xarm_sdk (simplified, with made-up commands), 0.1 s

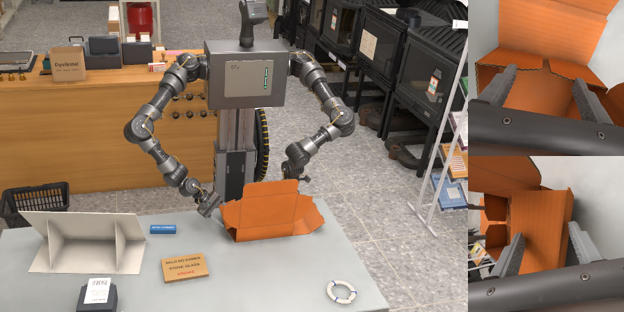R 493 -148 908, 27 72 -64, 33 -69 -64, 60. L 462 128 908, 2 0 -100, 100 3 2, 76. Base. Camera 2012 -449 2162, -83 18 -52, 18 98 4
right.set_servo_cartesian([493.0, -148.0, 907.6, -134.8, -25.1, 2.2])
right.set_gripper_position(461)
left.set_servo_cartesian([461.8, 128.1, 907.6, 179.0, 0.3, 91.9])
left.set_gripper_position(591)
base.move(0.0, 0.0, 0.0)

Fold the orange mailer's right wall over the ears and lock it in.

right.set_servo_cartesian([482.7, -120.1, 899.6, -135.0, -24.6, 2.4])
right.set_gripper_position(423)
left.set_servo_cartesian([463.7, 132.1, 888.6, 180.2, 0.2, 92.2])
left.set_gripper_position(618)
base.move(-0.1, 0.0, 0.0)
